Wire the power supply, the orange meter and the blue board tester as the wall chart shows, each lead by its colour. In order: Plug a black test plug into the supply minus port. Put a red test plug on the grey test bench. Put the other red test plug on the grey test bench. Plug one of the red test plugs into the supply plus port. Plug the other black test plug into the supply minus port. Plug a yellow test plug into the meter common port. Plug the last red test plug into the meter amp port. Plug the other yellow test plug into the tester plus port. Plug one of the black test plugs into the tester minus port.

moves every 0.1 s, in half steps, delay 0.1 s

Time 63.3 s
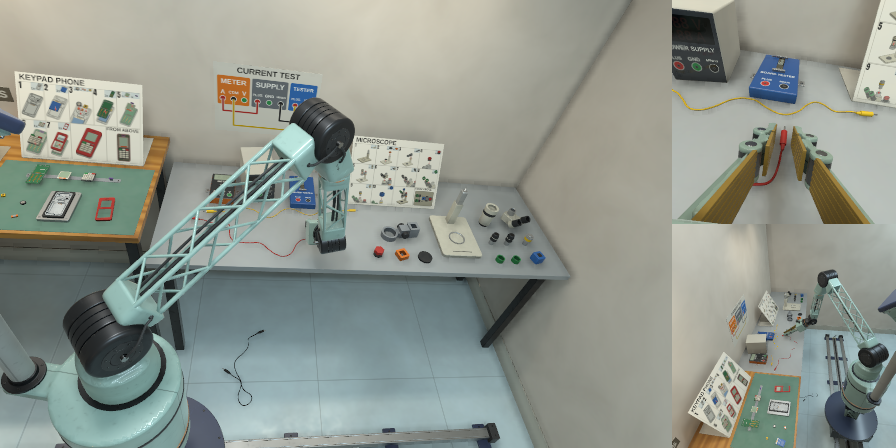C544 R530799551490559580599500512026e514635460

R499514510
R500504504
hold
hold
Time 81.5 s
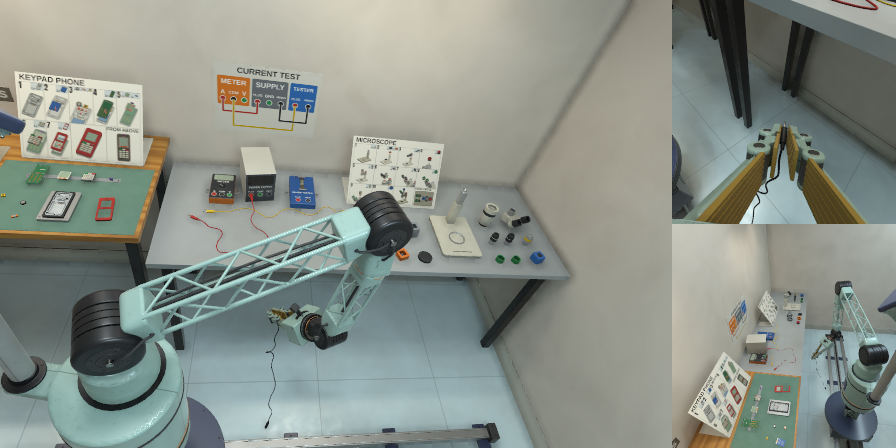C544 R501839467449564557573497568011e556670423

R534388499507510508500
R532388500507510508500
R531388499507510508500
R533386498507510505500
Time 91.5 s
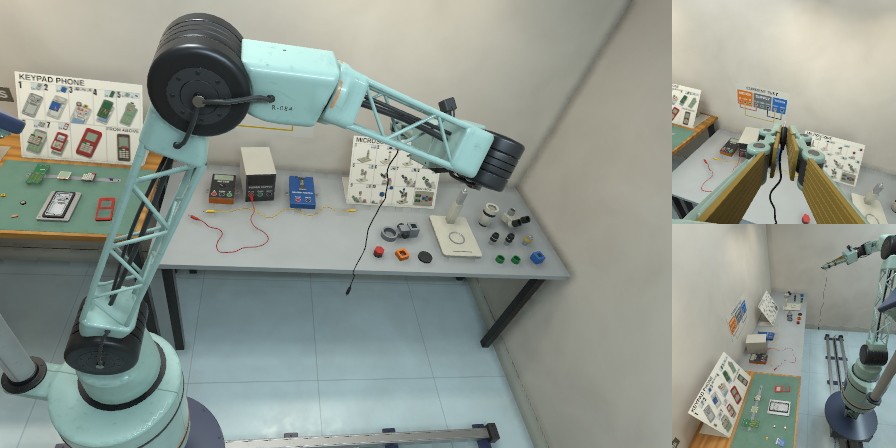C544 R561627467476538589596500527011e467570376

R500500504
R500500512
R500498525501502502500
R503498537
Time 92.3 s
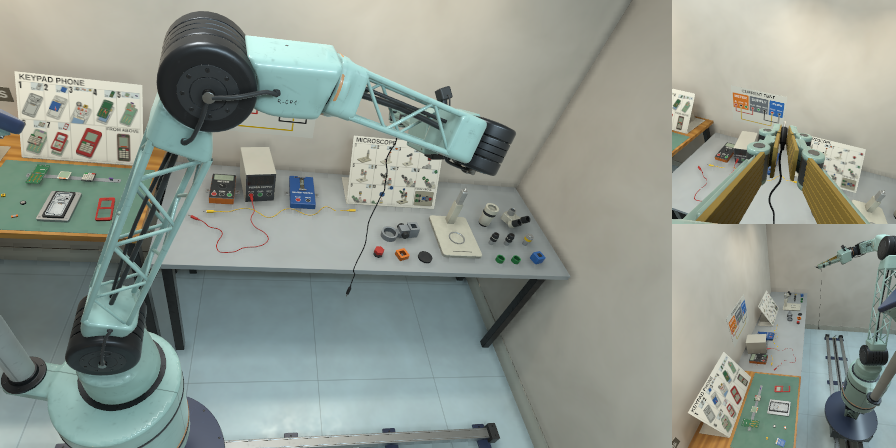C544 R561627480476537590597500526011e468570380

R506498600503506501500
R507498606504506500500
R506496609
R506494609
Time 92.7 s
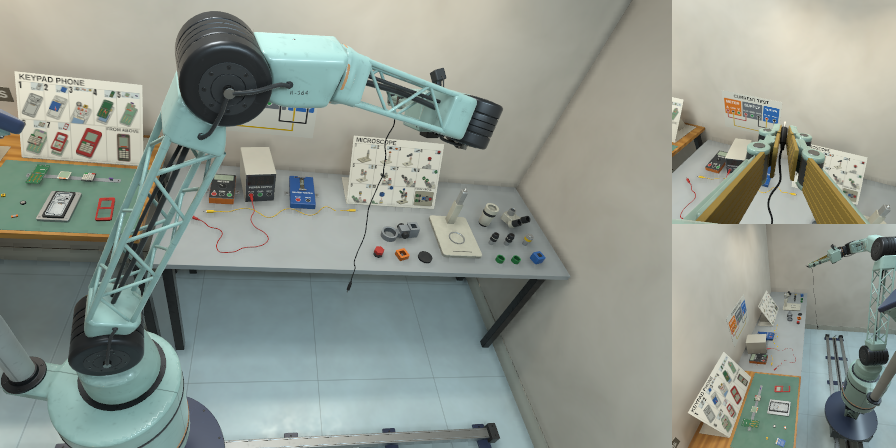C544 R562626501477537590597501525011e471572387

R506494609502504499500
R506494609
R507496611502504499500
R507498611
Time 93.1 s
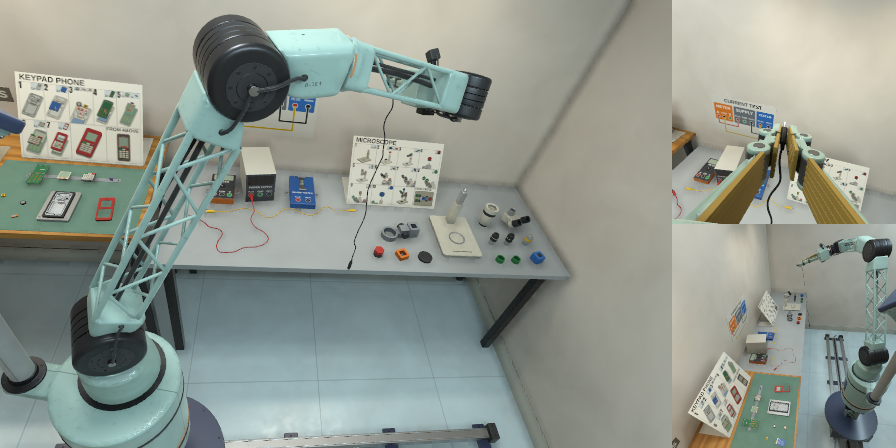C544 R563625524477538590597501525011e476576397

R506502609
R508510608
R506524604503504498500
R503540595502504499500
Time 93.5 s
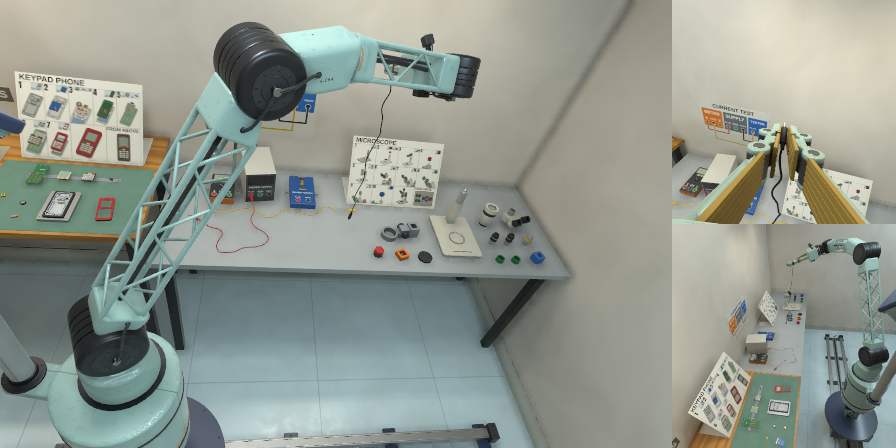C544 R564626546477538589597501524011e482581409

R497568564500504500500
R491590528497506502500
R478600501495504503500
R465600490491502500500
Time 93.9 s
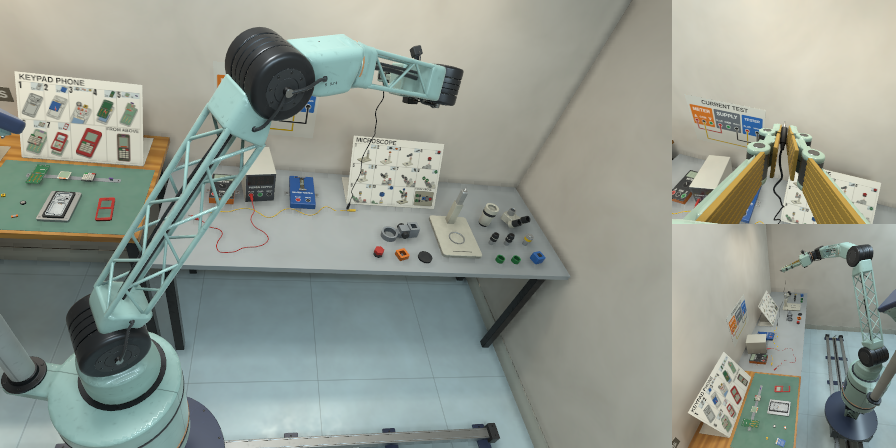C544 R563641558478539590597502523011e485586417

R454598487487498498500
R445594487486496496500
R439590486485494494500
R438588484487494493500
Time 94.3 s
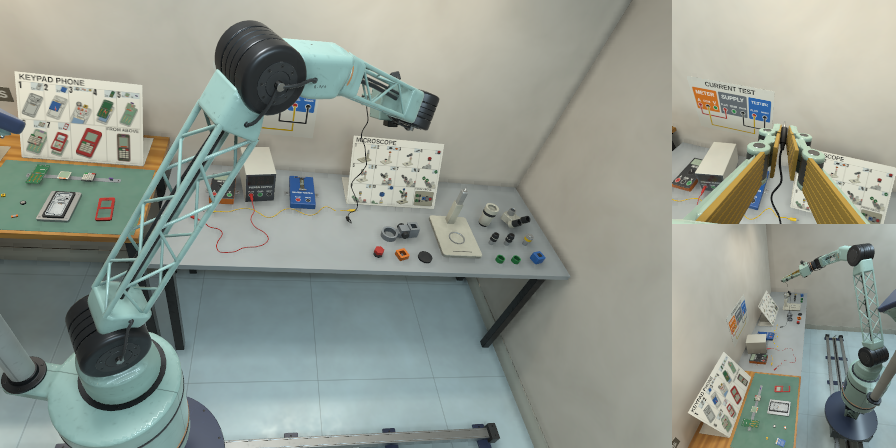C544 R553661555479543588597502523011e481584417

R440586479488494495500
R443588477486494496500
R444590474487494498500
R446590473487494498500
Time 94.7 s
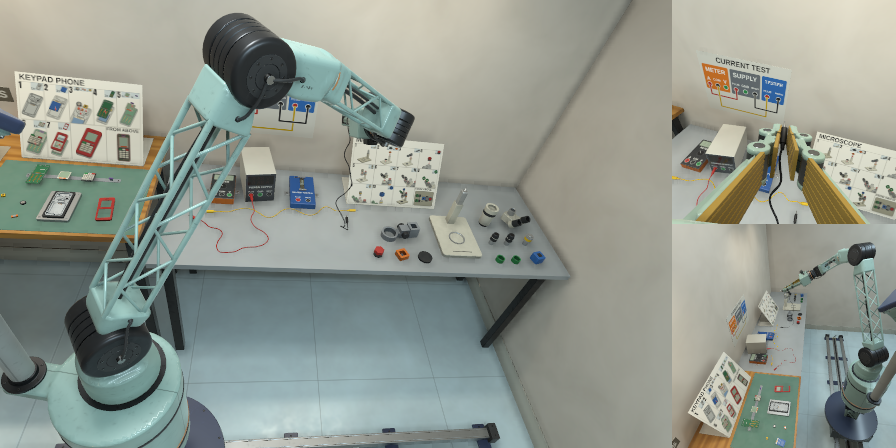C544 R542677551479548585597499525011e476581417

R450590468489496497500
R452590467487498498500
R451590470488498500500
R450592473488498500500
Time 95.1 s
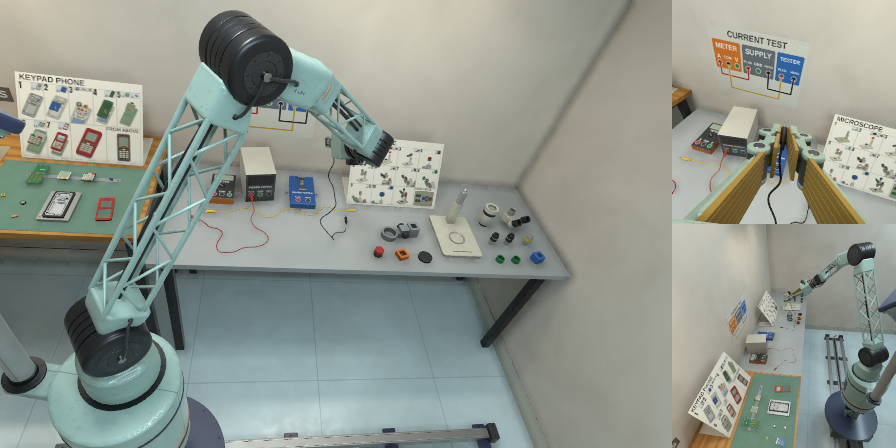C544 R532696545478553582596499526011e475581418

R450594480490496499500
R448594485489496497500
R448596490487496498500
R448594493488496500500
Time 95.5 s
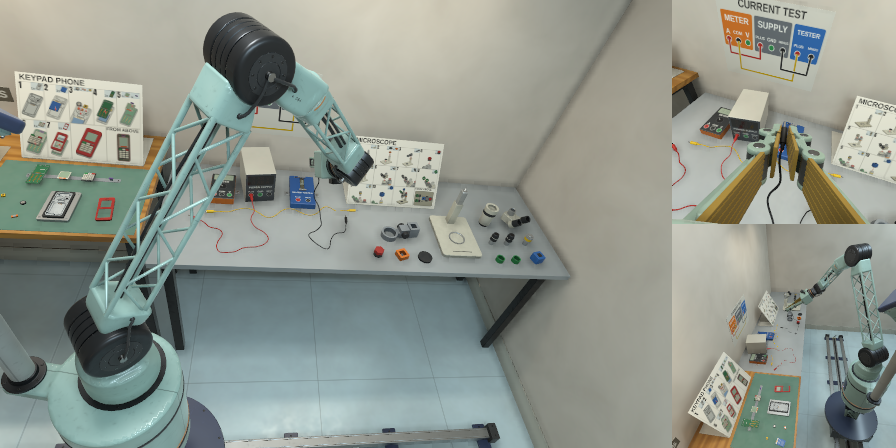C544 R520718540478559578596499528011e476583421

R446594498490496499500
R446596502492496498500
R448594506494496497500
R450594509492498498500
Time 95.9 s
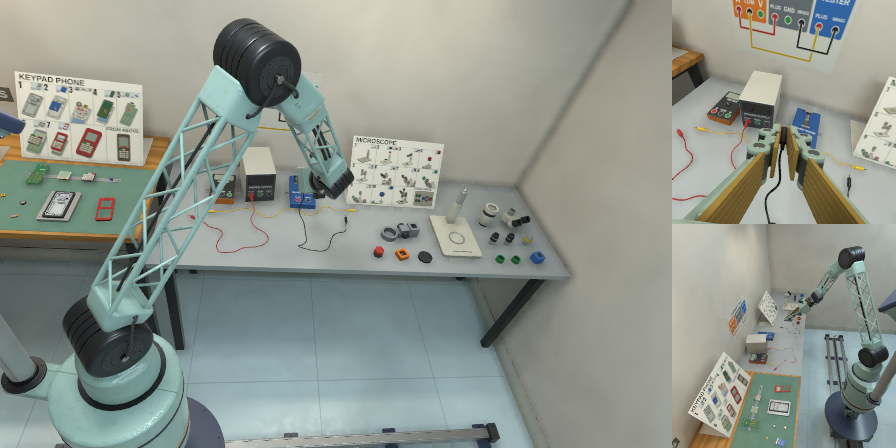C544 R509738540477563574595500530011e478587430

R451594516492498498500
R453594519494498497500
R457596526494498497500
R460596531492496498500
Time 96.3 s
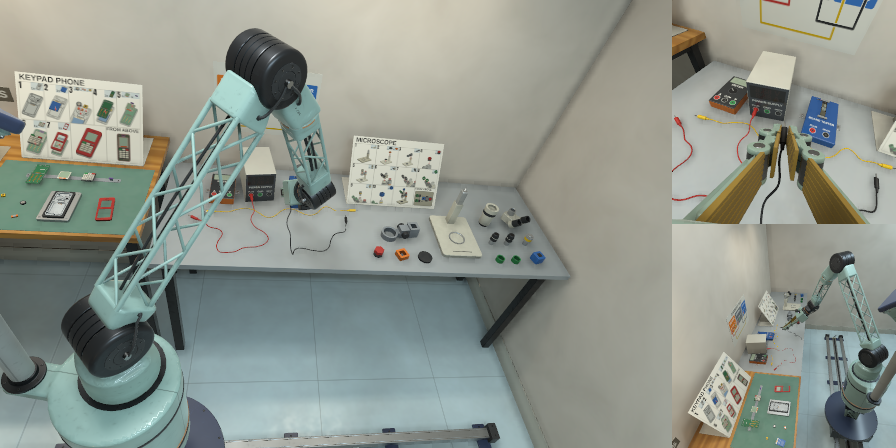C544 R499758544476566571595499532011e482595442

R465592540491496500500
R472590548492496502500
R477586557491500505500
R478580563491504509500
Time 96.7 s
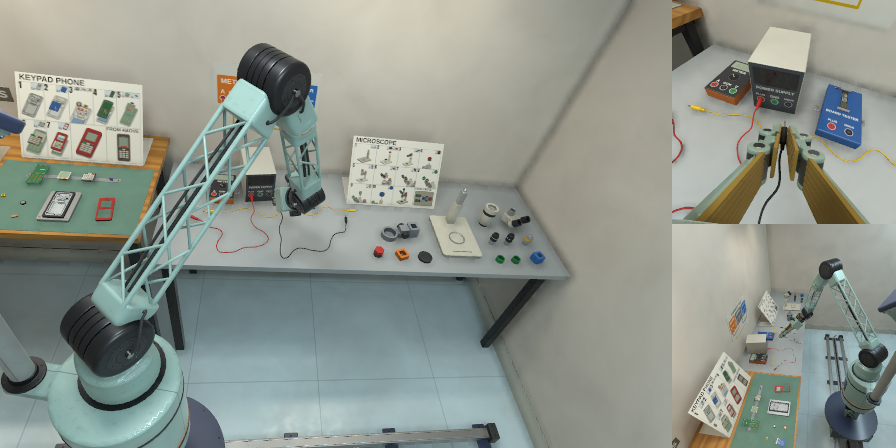C544 R493775551474570567594502535011e485608458

R477566566492508511500
R480552566494510510500
R483534560496510509500
R488520552498510508500
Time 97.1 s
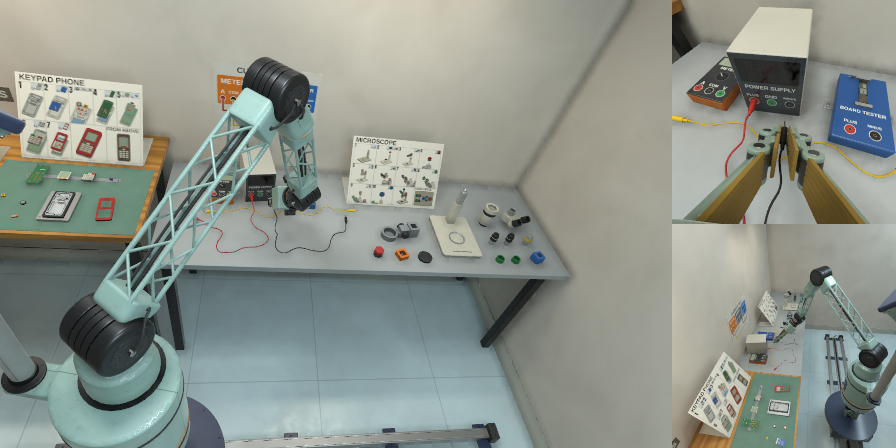C544 R487791566470572563594512531011e485621472

R492510539499508507500
R494504526500506504500
R496500514
R499500507501502502500
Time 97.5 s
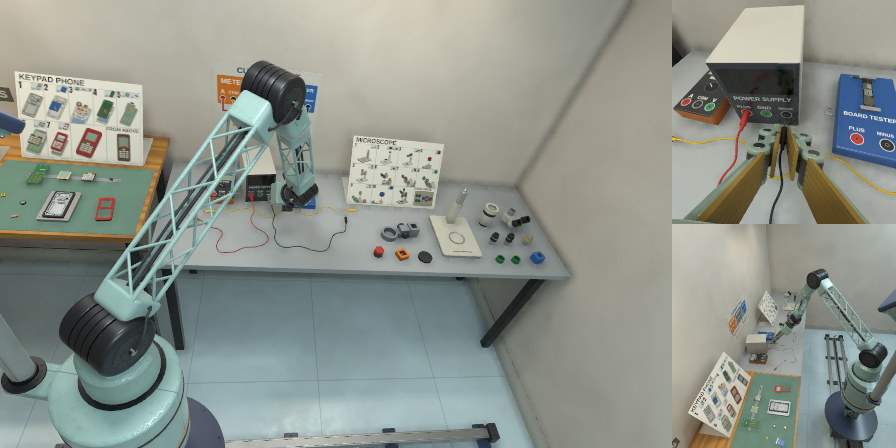C544 R485793573470571563595517526011e484626478

hold
hold
hold
hold
R497500504500502500500
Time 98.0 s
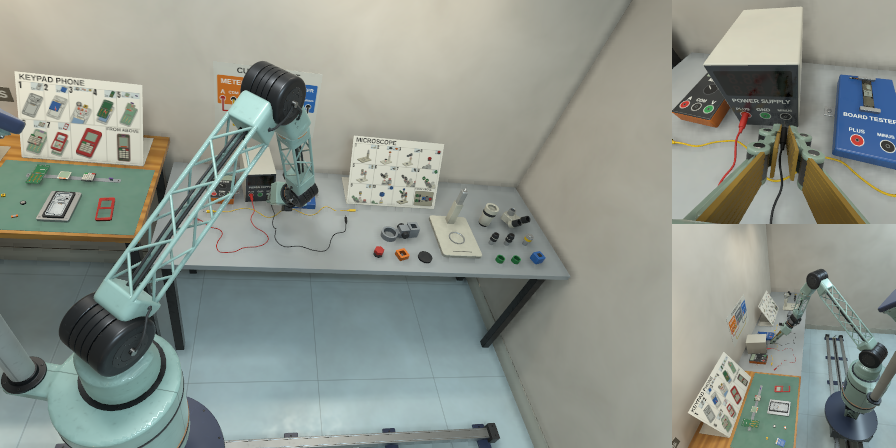C544 R485793574469571563595518526011e484626478

R498500508
R497500511
R498500513
R497500511
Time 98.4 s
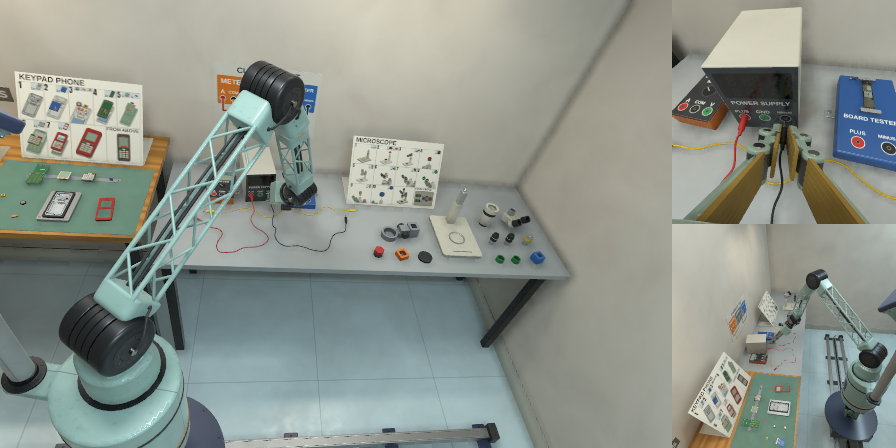C544 R485793575470571564595518525011e483626479

R497500511
R497498511
R496498514
R496500514
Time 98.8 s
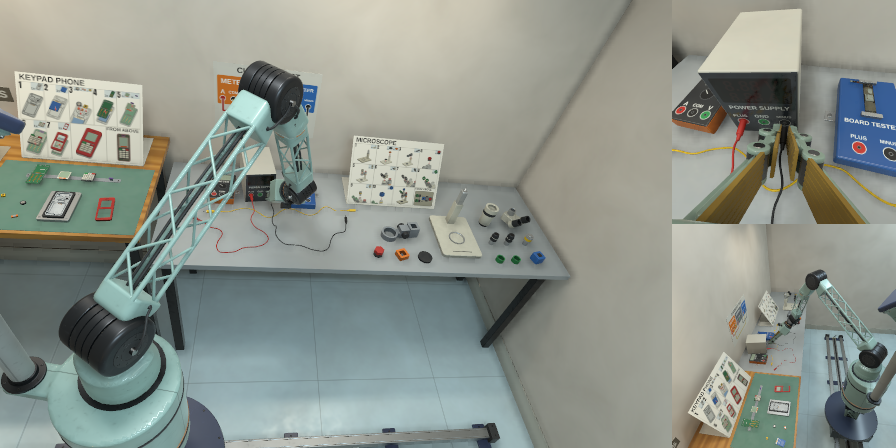C544 R484793577470571563595518525011e482627480

R495500516
R497500515
R496498518
R496500518
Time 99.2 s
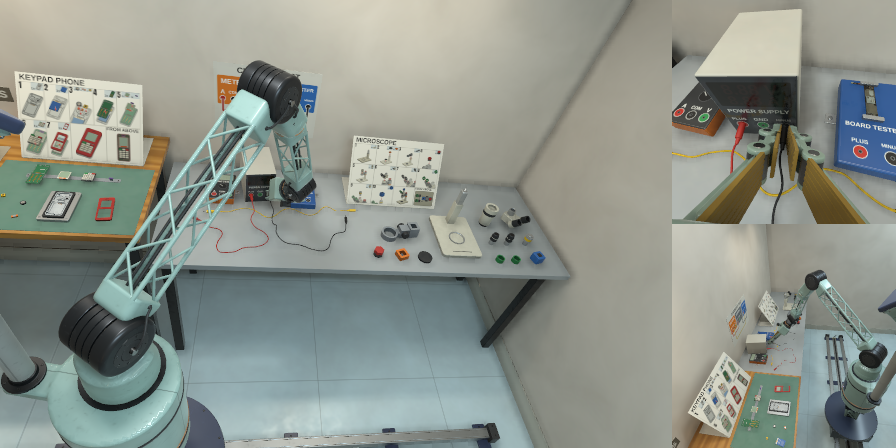C544 R484793579470572563595518525011e481627481

R497500511
R499500503
hold
hold
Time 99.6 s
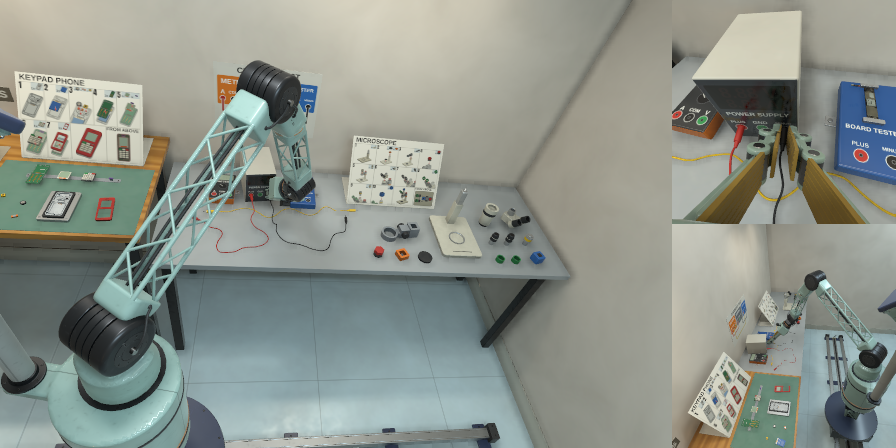C544 R483794580470571564595517525011e481628481

R500500500500500500500
hold
hold
hold
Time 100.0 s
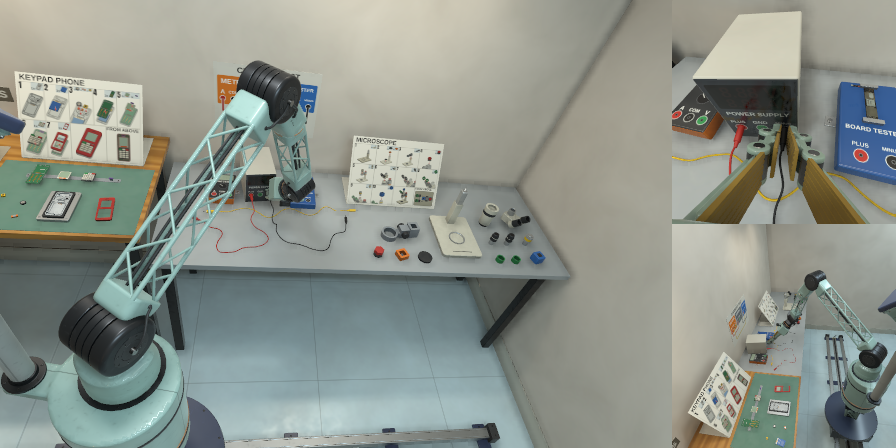C544 R483794580470571564595517525011e481628481

R500500500498498501515
hold
hold
hold
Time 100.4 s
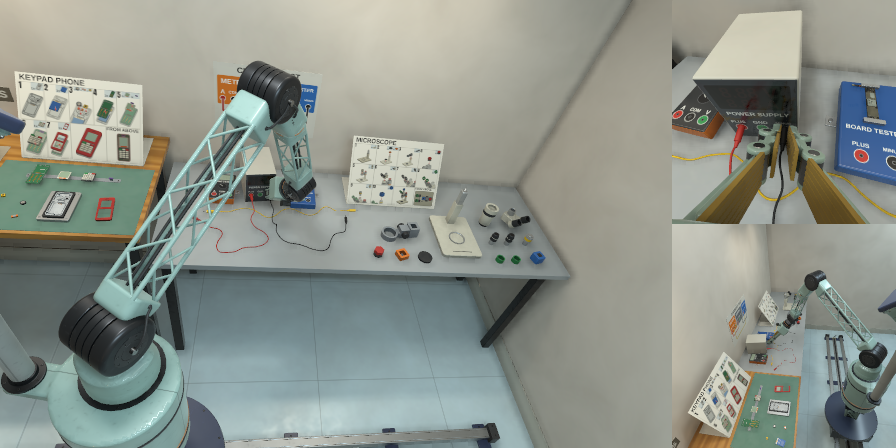C544 R483794580470571563595518525014e481628481

hold
hold
R503492494
R506482485
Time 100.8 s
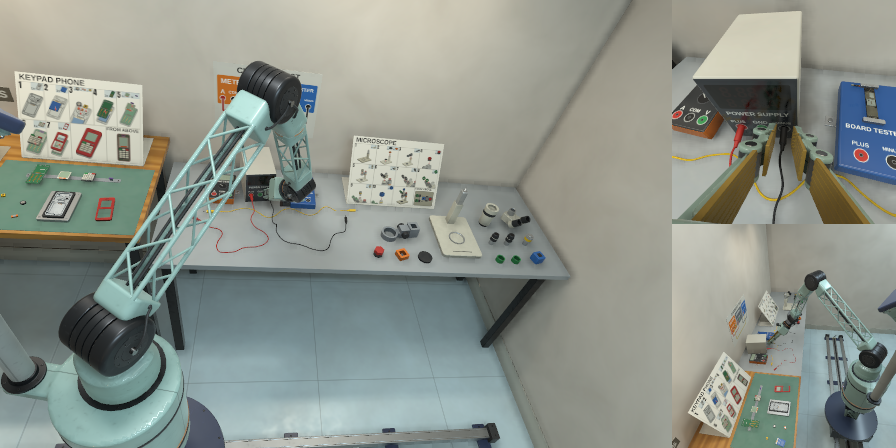C544 R483794580470571564595518525026e481628481

R508466470502494499500
R504460461503486501500
R486462455505472502500
R462474457506458503500
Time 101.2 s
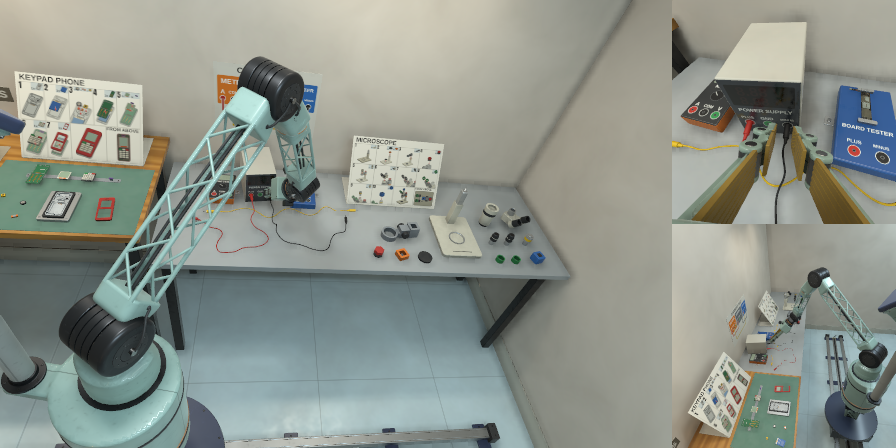C544 R485788575468570563594517529026e482623476

R443488463508450502500
R435498470509448504500
R431502475509446504500
R429506480507446505500
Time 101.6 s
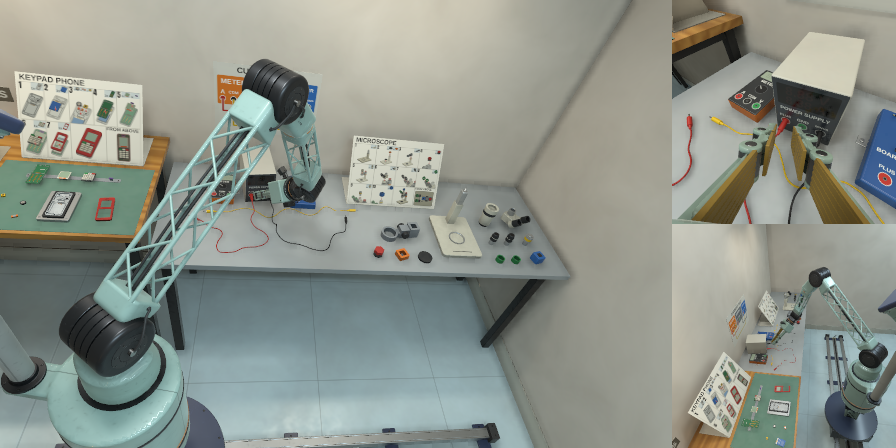C544 R473784566447566553578513561026e485623475

R427508481507446505500
R427512484508446507500
R426512486510446506500
R425514489509448504500
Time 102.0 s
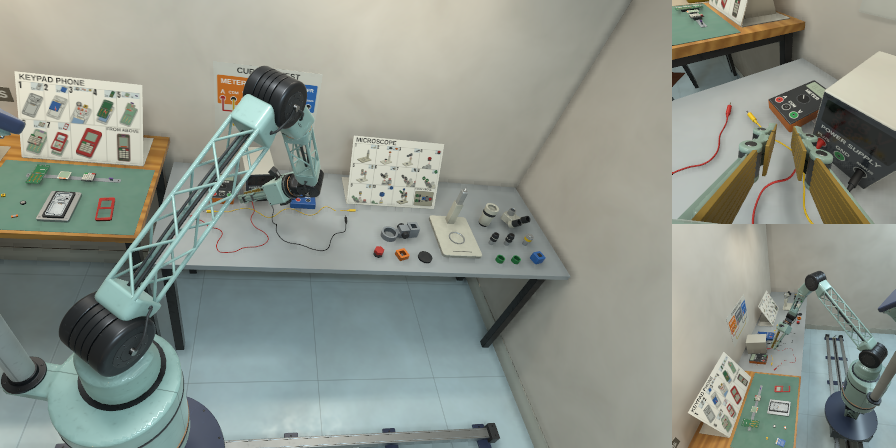C544 R458785563430563534550510586026e485630481

R425516489509448504500
R428518490509448504500
R435520490509452504500
R444520495507458505500
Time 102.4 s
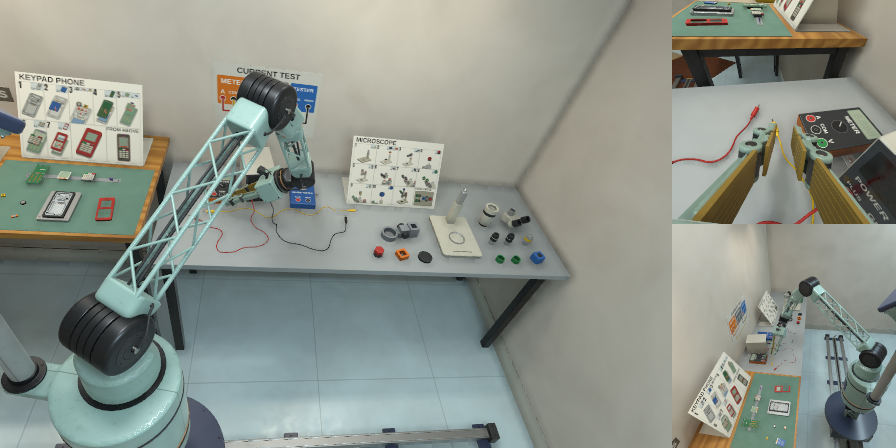C544 R445788560422561513520505598026e479639491

R460520497506468503500
R475520500504478503500
R487512501503488501500
R494508501501496502500
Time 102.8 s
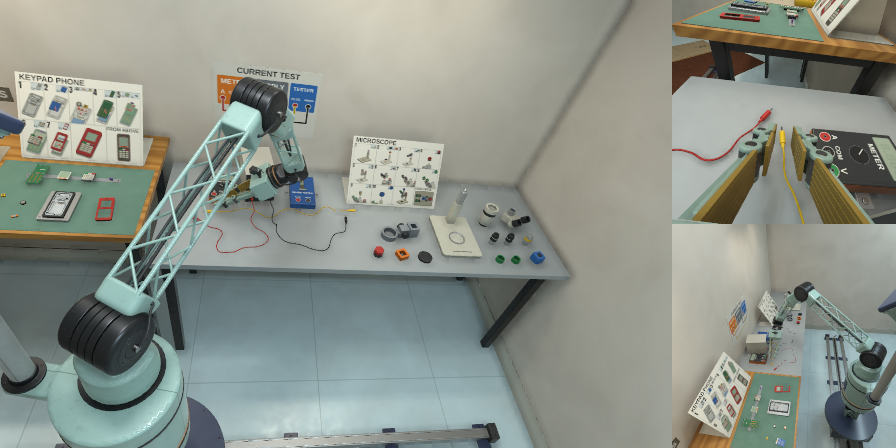C544 R436792559420559496496500600026e474647499

hold
hold
hold
R488518500
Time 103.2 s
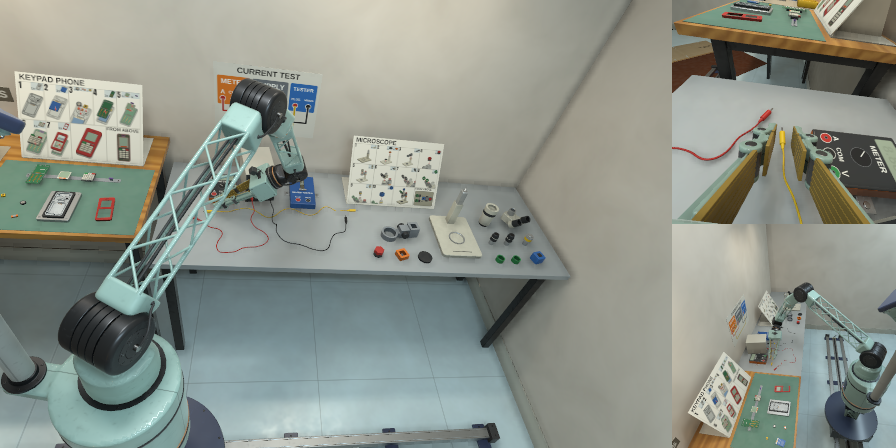C544 R435793560419559495494500600026e473649500

R477534499500502500500
R470542500
R475532500500502500500
R484524500
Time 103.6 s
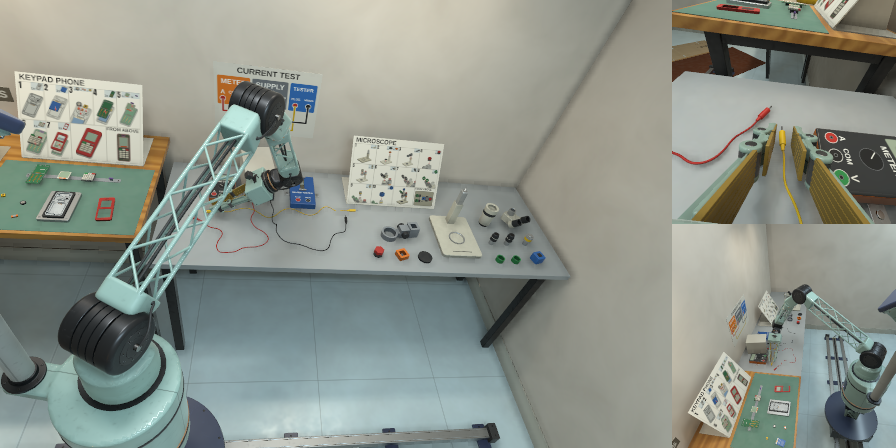C544 R431798560419558495494500600026e472652502

R490514499
R496506500
hold
hold
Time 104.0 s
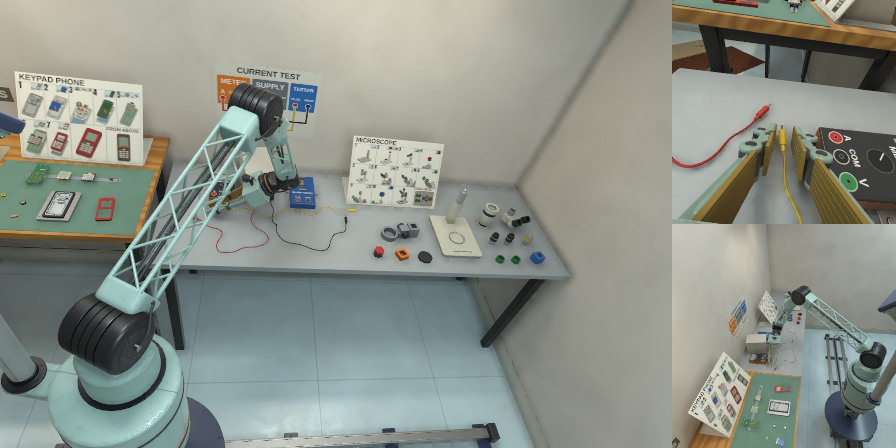C544 R429802559419558496495500600026e471654504

R500500500500500500474
R500500500
hold
hold
hold
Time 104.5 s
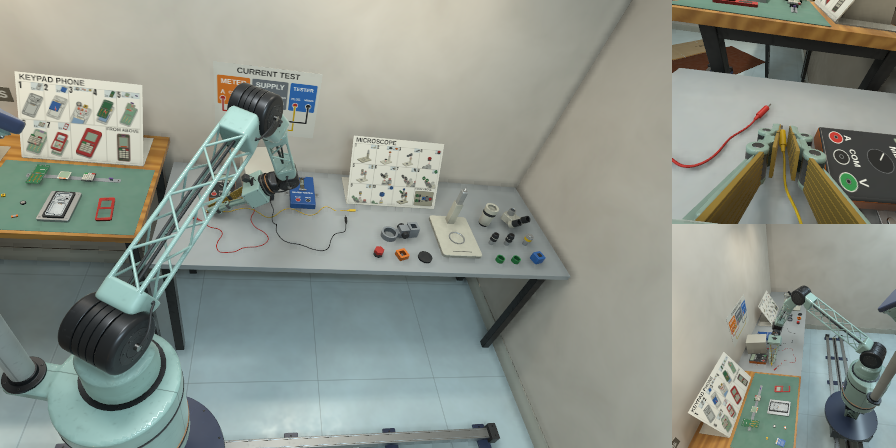C544 R429802559419558496495500600011e471654504

hold
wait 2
R500494500501500497500
R500486500502500495500
R498472501501498486500
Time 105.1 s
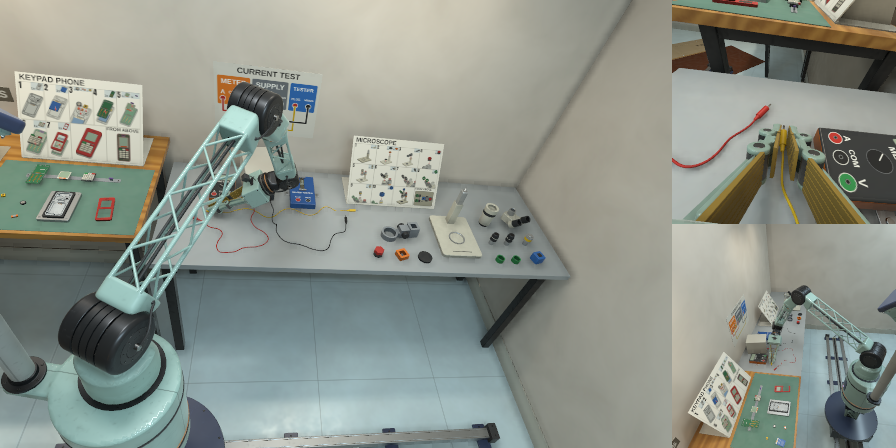C544 R429801559419559496495500600011e471653504

R496464500501496472500
R493454499502492458500
R492450502502490446500
R493450508504490441500
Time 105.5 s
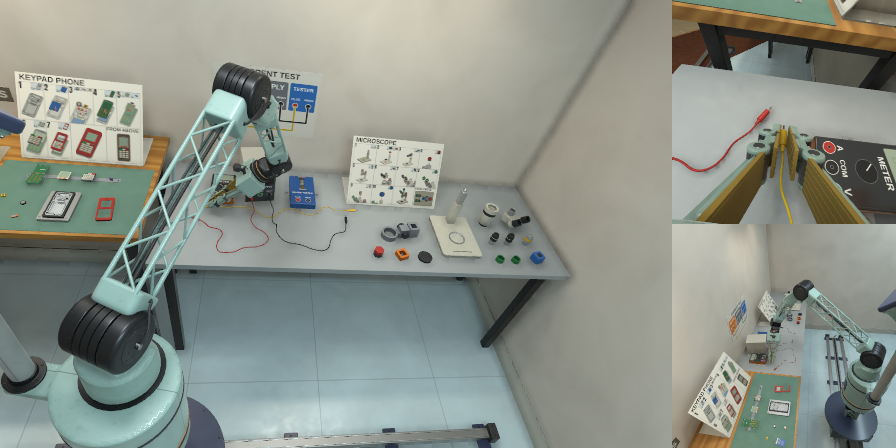C544 R428794560433574496492499600011e463639499

R495452512507492439500
R496456518511492441500
R498458522513492442500
R499466526515492446500
